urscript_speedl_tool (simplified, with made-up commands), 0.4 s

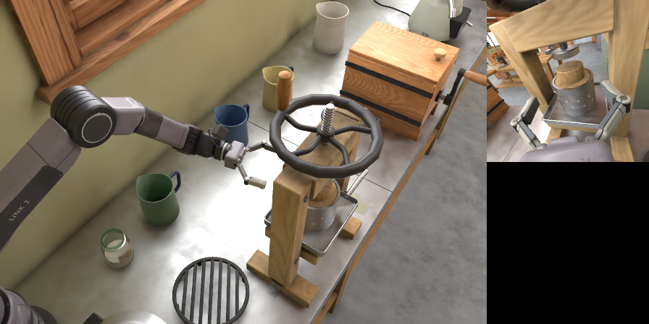R 53 732 608, 94 9 -34, -34 -2 -94, 92. Camera 1005, -1 76 65, 100 2 0

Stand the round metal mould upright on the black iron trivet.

speedl(in_tool([-0.018, 0.002, 0.026, -0.03, 0.04, 0.05]), a=5)
rq_move(1)
